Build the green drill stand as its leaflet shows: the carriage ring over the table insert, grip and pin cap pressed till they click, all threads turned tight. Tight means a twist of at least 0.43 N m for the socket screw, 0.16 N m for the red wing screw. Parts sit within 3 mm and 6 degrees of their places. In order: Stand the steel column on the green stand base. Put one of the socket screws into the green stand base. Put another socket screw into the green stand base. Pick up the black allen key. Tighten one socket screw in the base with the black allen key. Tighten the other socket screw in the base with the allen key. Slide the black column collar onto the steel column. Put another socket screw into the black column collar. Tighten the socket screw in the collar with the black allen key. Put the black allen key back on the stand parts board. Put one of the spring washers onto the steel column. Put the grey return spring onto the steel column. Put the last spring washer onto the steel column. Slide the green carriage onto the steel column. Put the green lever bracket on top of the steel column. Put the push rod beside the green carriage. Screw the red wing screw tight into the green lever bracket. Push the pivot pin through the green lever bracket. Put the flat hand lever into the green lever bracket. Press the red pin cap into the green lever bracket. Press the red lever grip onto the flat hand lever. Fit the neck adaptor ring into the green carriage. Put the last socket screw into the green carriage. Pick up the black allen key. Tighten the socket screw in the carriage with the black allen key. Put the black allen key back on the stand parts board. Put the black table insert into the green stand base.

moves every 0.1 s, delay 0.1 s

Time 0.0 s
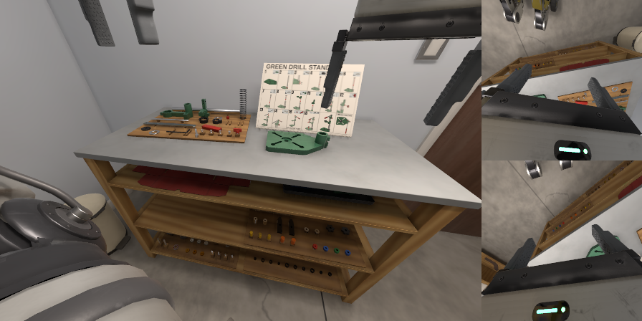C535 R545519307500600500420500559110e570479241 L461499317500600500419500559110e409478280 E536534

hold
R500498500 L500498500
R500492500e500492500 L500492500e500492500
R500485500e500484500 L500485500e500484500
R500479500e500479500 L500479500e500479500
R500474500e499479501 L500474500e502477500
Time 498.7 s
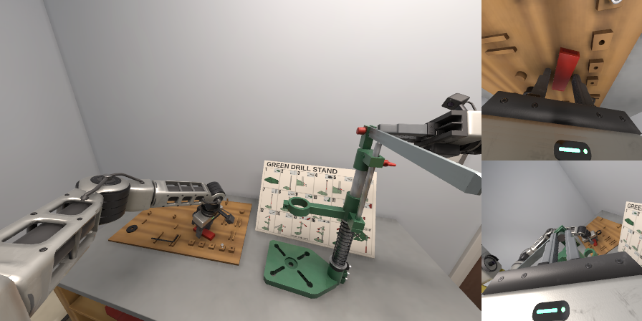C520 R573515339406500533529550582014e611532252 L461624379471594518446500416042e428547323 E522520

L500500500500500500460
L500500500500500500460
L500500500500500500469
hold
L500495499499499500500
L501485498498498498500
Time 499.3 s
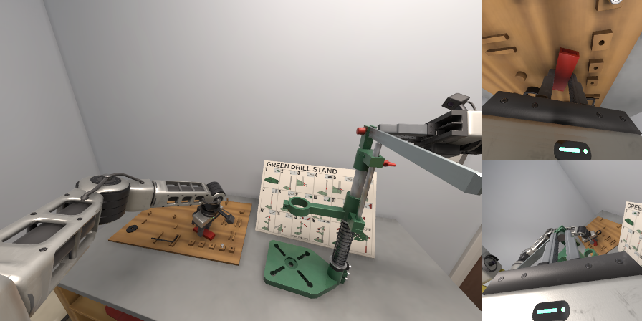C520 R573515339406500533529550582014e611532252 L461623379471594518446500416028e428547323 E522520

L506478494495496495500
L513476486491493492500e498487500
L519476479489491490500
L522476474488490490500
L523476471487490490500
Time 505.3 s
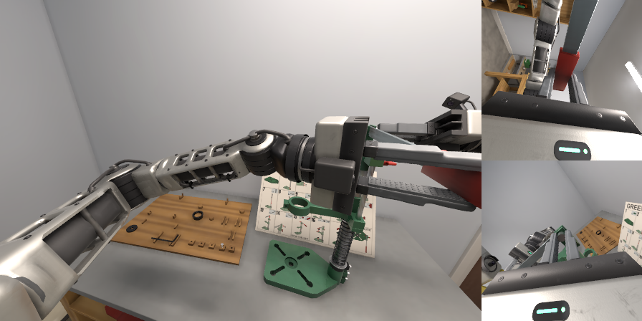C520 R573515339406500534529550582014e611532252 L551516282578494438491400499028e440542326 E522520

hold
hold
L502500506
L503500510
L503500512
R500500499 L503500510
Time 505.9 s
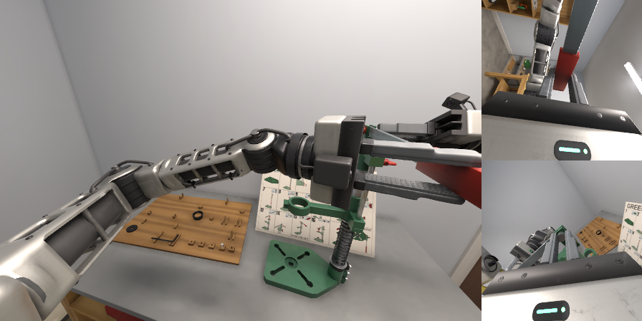C520 R573515339406500533529550582014e611532252 L552516285579493438491400499028e441543326 E522520

hold
hold
L500499501
hold
L500500502
R500500498 L501500504
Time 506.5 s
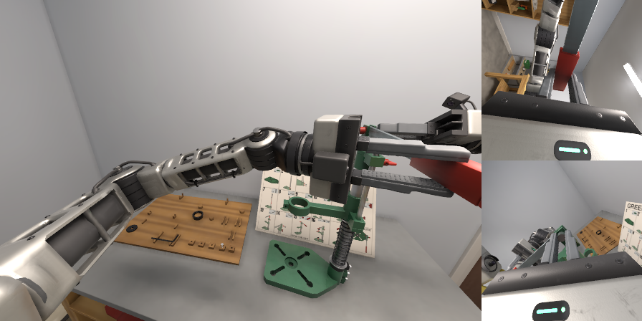C520 R572515339406500533529550582014e611532252 L553516287579493439491400499028e441543326 E522520

L501500506
R500500498 L501499506
R499500497 L501499505
hold
L501500503
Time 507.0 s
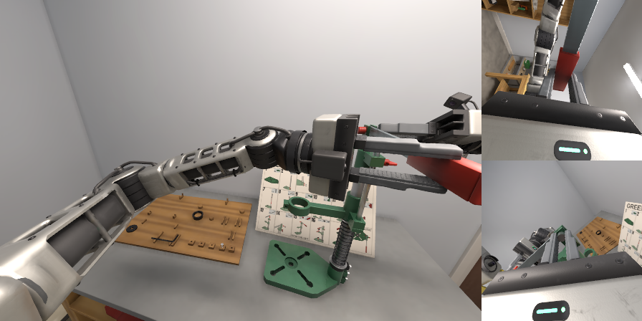C520 R573515339406500534530550582014e612532251 L553516289578494438491400499028e442543326 E522520

hold
hold
R499500497 L502499505
R498500496 L502499507
R497500495 L502499508
L502500509
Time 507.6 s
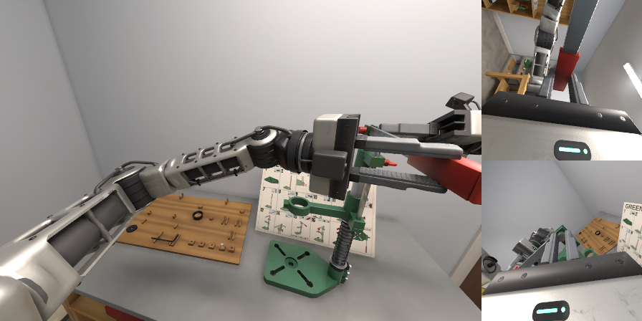C520 R573515339407500536531550581014e613533250 L553516289578494438491400499028e442543326 E522520

R496500494
hold
hold
hold
R496500497 L501499505
R497500500 L500499501
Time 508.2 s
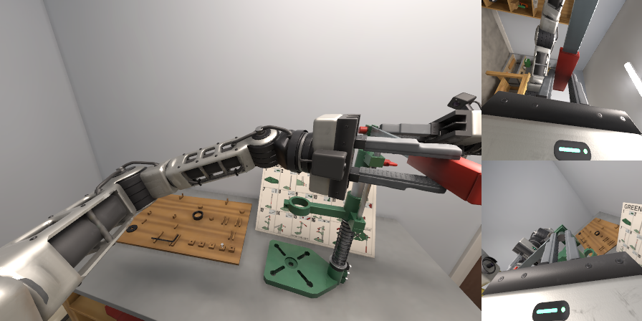C520 R573515338407500536531550581014e613533249 L553516289577494437491400499028e442543326 E522520

R498500502 L498500497
R500500503 L497500495
R501500503 L498500494
R502500503
hold
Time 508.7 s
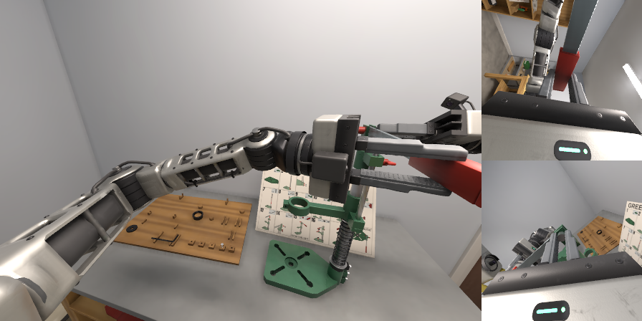C520 R572515339405500533528550582014e611532252 L553516287579493439491400499028e441543326 E522520

hold
R500500500 L499500496
R500500499 L498500494
L500500499
R500500500 L501500505
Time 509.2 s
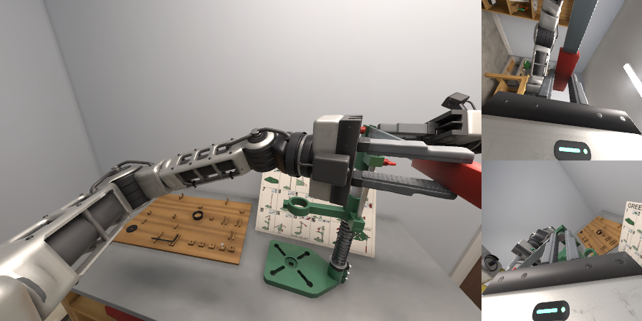C520 R572515339406500533529550582014e611532252 L552516286579493439491400499028e441543326 E522520

L502500505
L501500503
hold
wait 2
R500500499 L501500503
R500500498 L501500505
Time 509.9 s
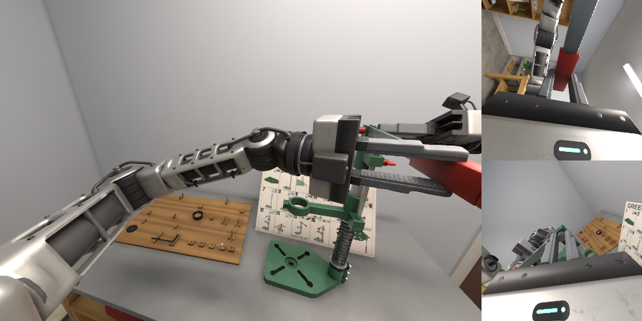C520 R572515339406500533529550582014e611532252 L553516287579493439491400499028e441543326 E522520

R500500498 L502500505
R499500498 L502499505
hold
hold
R498500496 L501500507
